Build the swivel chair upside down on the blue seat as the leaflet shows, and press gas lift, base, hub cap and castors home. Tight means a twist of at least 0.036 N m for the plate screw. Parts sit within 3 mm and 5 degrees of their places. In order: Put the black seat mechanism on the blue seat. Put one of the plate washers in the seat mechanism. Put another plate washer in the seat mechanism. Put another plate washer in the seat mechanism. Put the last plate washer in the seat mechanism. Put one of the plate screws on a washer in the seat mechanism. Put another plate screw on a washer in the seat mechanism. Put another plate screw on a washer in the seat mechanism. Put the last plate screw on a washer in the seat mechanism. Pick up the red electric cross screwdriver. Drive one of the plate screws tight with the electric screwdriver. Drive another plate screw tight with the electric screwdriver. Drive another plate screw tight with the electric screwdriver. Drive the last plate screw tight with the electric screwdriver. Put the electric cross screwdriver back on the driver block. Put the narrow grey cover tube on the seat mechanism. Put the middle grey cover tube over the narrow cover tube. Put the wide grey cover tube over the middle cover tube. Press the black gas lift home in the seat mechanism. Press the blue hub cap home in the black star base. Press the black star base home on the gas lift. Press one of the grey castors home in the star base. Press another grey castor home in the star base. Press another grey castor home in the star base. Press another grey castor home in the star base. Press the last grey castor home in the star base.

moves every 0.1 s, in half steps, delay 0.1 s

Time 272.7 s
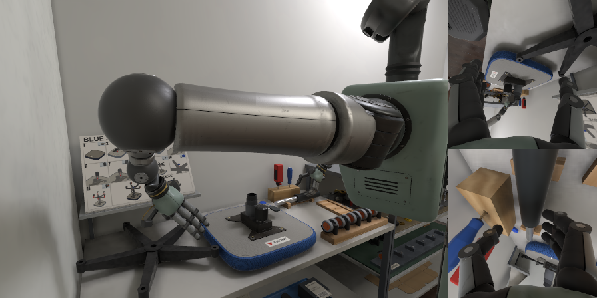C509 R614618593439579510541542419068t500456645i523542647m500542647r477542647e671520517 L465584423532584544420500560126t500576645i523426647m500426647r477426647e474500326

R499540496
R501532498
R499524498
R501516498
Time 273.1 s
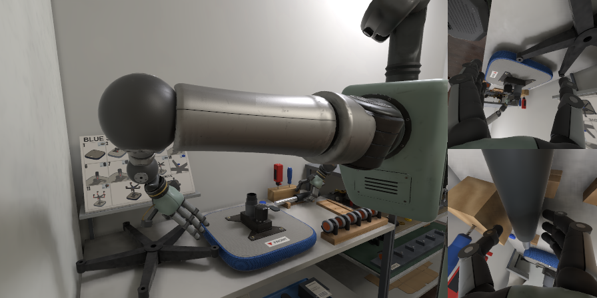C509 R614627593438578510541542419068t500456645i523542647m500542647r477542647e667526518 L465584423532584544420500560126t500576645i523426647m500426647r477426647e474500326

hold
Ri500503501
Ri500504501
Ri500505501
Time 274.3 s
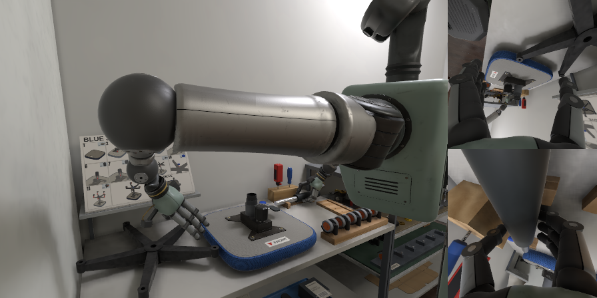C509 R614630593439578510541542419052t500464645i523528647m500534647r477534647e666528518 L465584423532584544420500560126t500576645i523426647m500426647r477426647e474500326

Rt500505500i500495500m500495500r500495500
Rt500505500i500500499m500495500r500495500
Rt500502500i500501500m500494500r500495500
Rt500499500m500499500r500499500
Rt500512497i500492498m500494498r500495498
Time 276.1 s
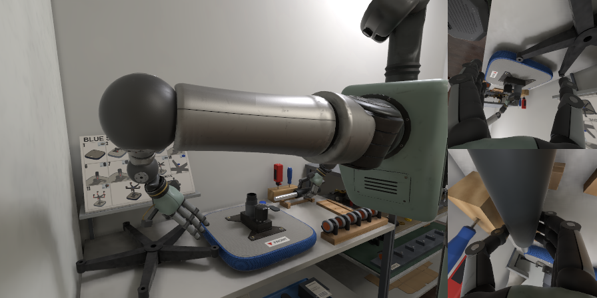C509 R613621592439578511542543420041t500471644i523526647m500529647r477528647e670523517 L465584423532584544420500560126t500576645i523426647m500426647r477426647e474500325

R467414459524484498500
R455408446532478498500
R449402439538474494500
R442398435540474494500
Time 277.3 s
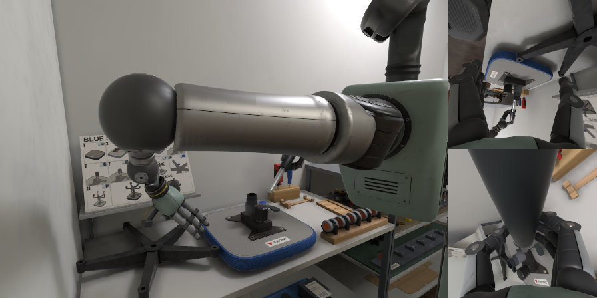C509 R578566553439569538575566500041t500471644i523526647m500530647r477528647e695510504 L465584423532584544420500560126t500576645i523426647m500426647r477426647e474500326

R432428423538478486500e439464543
R429432419537478484500e418450550
R429434419539480484500e398438552
R426438416539480482500e373426550
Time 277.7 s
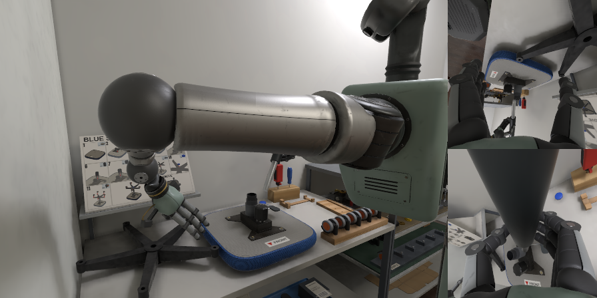C509 R563551536440564548580552531041t500471644i523526647m500530647r477528647e683503512 L465584423532584544420500560126t500576645i523426647m500426647r477426647e474500326

R426438416537480482500e351414537
R426446416536482480500e331404519
R427454418536482480500e318400492
R429464419534484481500e323400464
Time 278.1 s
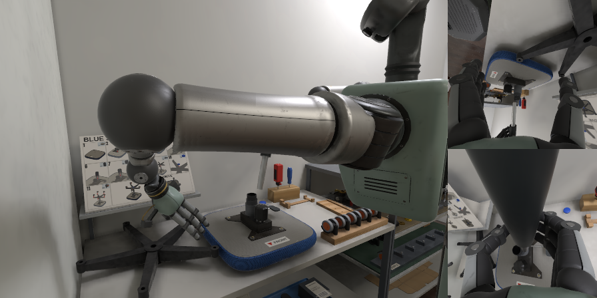C509 R546540518440557556579529554041t500471644i523526647m500530647r477528647e651484520 L465584423532584544420500560126t500576645i523426647m500426647r477426647e474500326

R434474422533486483500e333390430
R445484434527490485500e363398412
R459490447522492488500e396418410
R474500463514494490500e432446429
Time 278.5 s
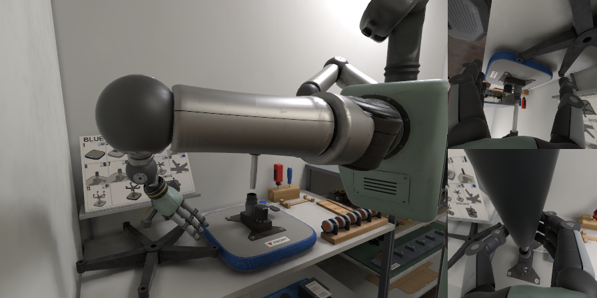C509 R532535503441551563575505566040t500471644i523526647m500529647r477528647e616461506 L465584422532584544420500560126t500576645i523426647m500426647r477426647e474500325

R490504484e467474461
Re490490486
R506498500
R506496498500498500500
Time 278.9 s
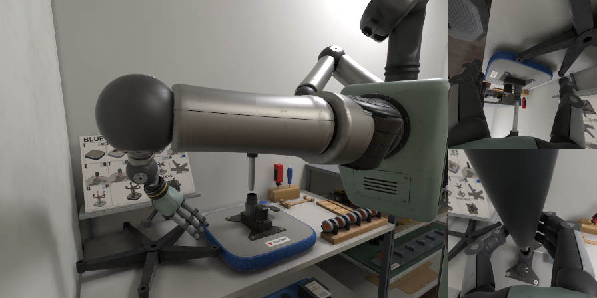C509 R529537500442550564574500567040t500471644i523526647m500529647r477528647e606453495 L465584423532584544420500560126t500576645i523426647m500426647r477426647e474499326

hold
hold
R503496497
hold
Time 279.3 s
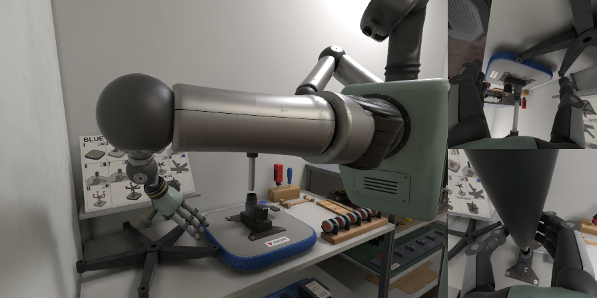C509 R529537500442550564574500568040t500471644i523526647m500529647r477528647e606453495 L465584422532584544420500560126t500576645i523426647m500426647r477426647e474499326

hold
R508496500
hold
hold
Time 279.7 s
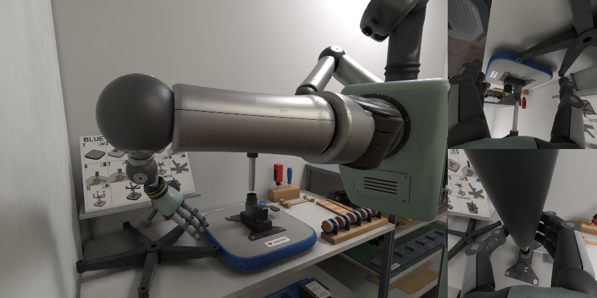C509 R530537500442550564574500568040t500471644i523526647m500529647r477528647e606453496 L465584422532584544420500560126t500576645i523426647m500426647r477426647e474499326

Rt500528490m500480494
hold
R503496497
R501500498e494496491
R499506498499500498500e492492484
R498516499e485492481
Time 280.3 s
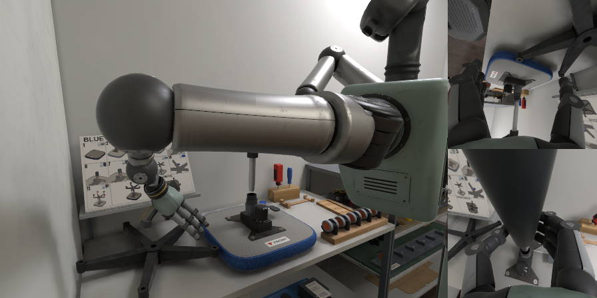C509 R529538500442550564574500568041t500471645i523525647m500529647r477527647e606453495 L465584422532584544420500560126t500576645i523426647m500426647r477426647e474499326

R498528499499500496500e475494476
R500542500e464500474
R504552499e455520487
R506558498e452536498
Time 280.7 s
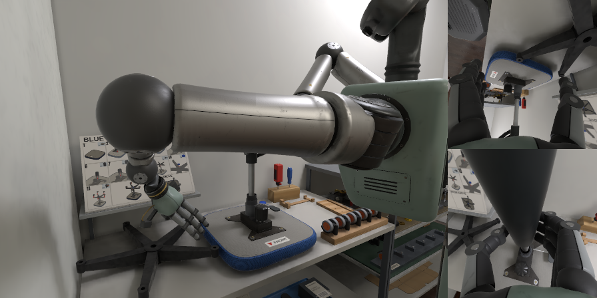C509 R528545500443552564574498568041t500471645i523525647m500529647r477527646e600451490 L465584422532584544420500560126t500576645i523426647m500426647r477426647e474500326

R506554498e457538501
R506544498e465534501
R503534497e471530501
R504522499e479522499
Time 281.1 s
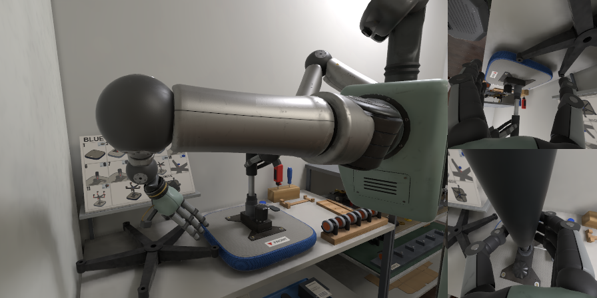C509 R528558500443552563574498568041t500471645i523525647m500529647r477527646e590459489 L465584423532584544420500560126t500576645i523426647m500426647r477426647e474500326

R505516497
R506508498
R506504498
R504498499
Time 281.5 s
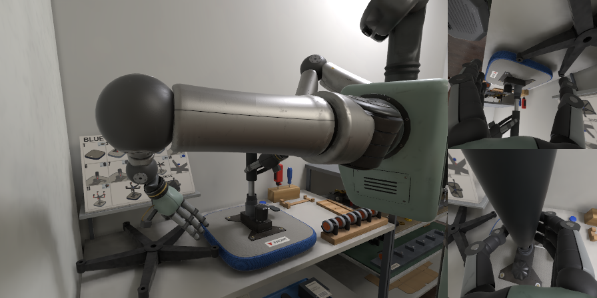C509 R528562500443552563574499568041t500471645i523525647m500529647r477527646e587462489 L465584422532584544420500560126t500576645i523426647m500426647r477426647e474500325

hold
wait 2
R503496497
R503502497
R504512499
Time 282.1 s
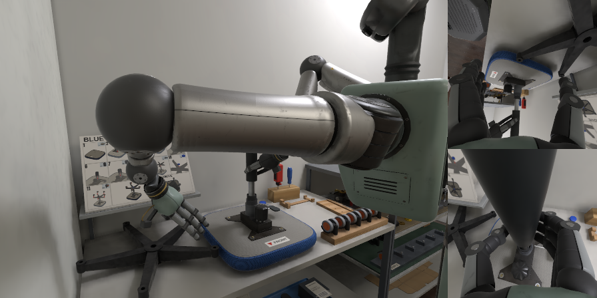C509 R528563500443552563574498568041t500471645i523525647m500529647r477527646e586463489 L465584422532584544420500560126t500576645i523426647m500426647r477426647e474500326

R504522499
R504528499
R504526499
R503524497
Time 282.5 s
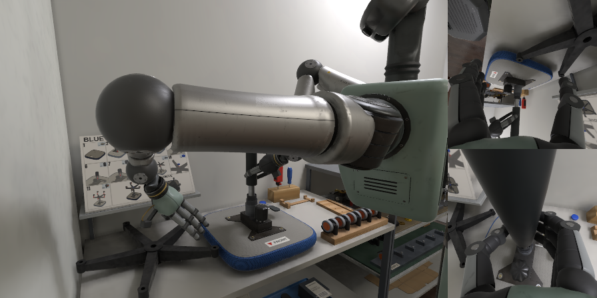C509 R528568500443552563574498567041t500471645i523525647m500529647r477527646e583467489 L465584422532584544420500560126t500576645i523426647m500426647r477426647e474500326

R505522497
R506518498
R506522498
R504526499
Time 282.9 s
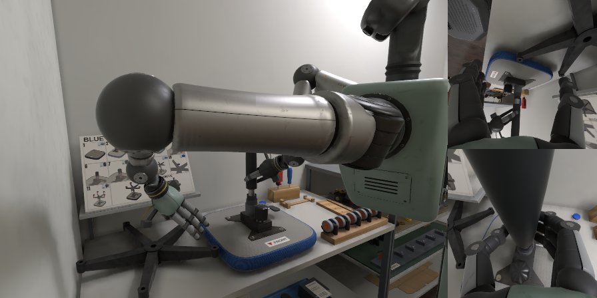C509 R528572500442551564574498568040t500471645i523525647m500529647r477527646e580471488 L465584422532584544420500560126t500576645i523426647m500426647r477426647e474499326

Rt500530488i500482494m500482495
hold
hold
hold
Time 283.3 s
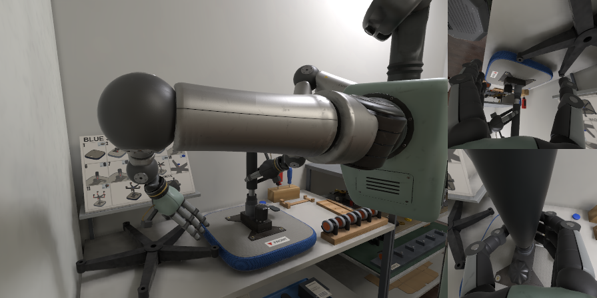C509 R528572500442550564574498568040t500471644i523526647m500529647r477528646e579472488 L465584422532584544420500560126t500576645i523426647m500426647r477426647e474499326

R504518499
R504514499
R504506499
R503496497
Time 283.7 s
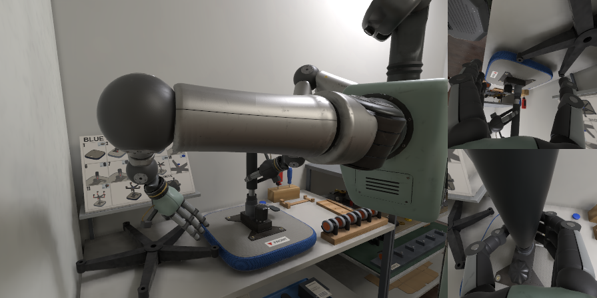C509 R528572500443551564574498567040t500472644i523526647m500530647r477528646e580472488 L465584422532584544420500560126t500576645i523426647m500426647r477426647e474500326

R501492498
R501488498
hold
hold
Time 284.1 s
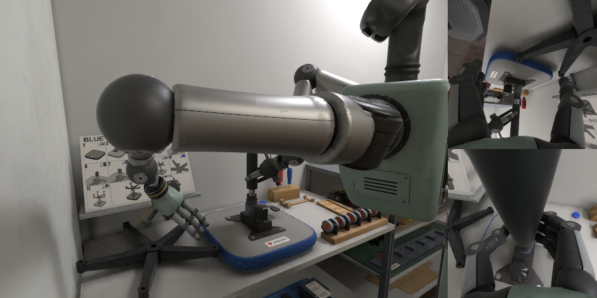C509 R529572500443553563574498567040t500472644i523526647m500530647r477528646e581470489 L465584423532584544420500560126t500576645i523426647m500426647r477426647e474500326

R499492498t500515496i500490498m500490498r500491498
Rt500499500i500499500m500499500r500499500
Ri500501500m500501500r500501500
hold
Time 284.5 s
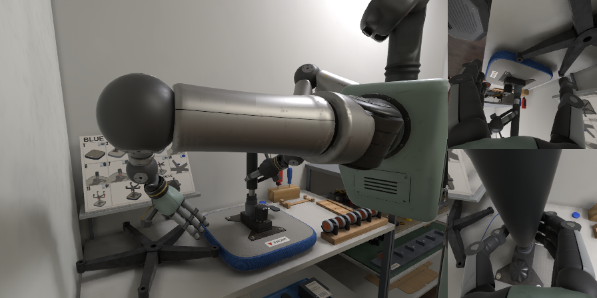C509 R529571500443552564574498567043t500470644i523527647m500531647r477529647e581470489 L465584422532584544420500560126t500576645i523426647m500426647r477426647e474499325

Rt500499500i500501500m500500499r500500499
Rm500500499r500500499
Rt500495500i500504500m500504500r500503500
Rt500491500i500511499m500507500r500508500
Rt500488501i500514499m500511500r500512501
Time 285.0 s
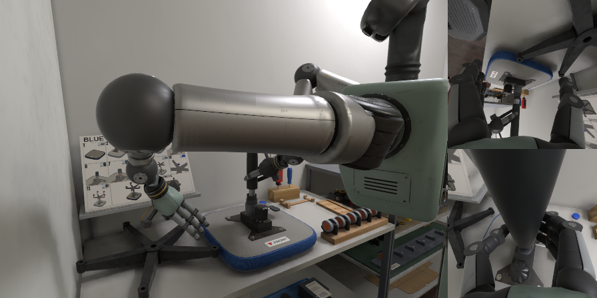C509 R528571500443552564574498568047t500469644i523530648m500534647r477532646e581470489 L465584422532584544420500560126t500576645i523426647m500426647r477426647e474499326

Rt500487500i500513499m500511499r500513500
Rt500490500m500507499r500508500
Rm500503500
Rr500501500
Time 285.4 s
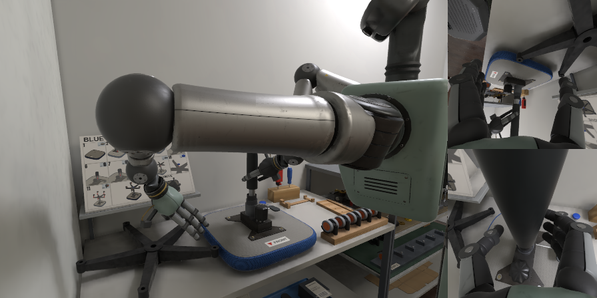C509 R528571500443552563574498568071t500456645i523544647m500545646r477545647e581470489 L465584422532584544420500560126t500576645i523426647m500426647r477426647e474500326

hold
R504496499
R506492498
R505480497
R507466494e517470494
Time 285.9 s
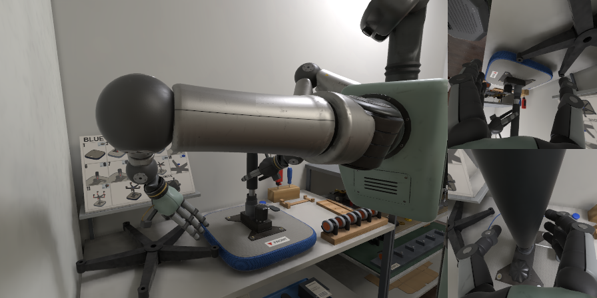C509 R528570500443552563574498568075t500453645i523545646m500546647r477546647e582469489 L465584422532584544420500560126t500576645i523426647m500426647r477426647e474499326

R508450492e522450480
R510436491e531430467
R513426488e545428474
R513424488e557440487
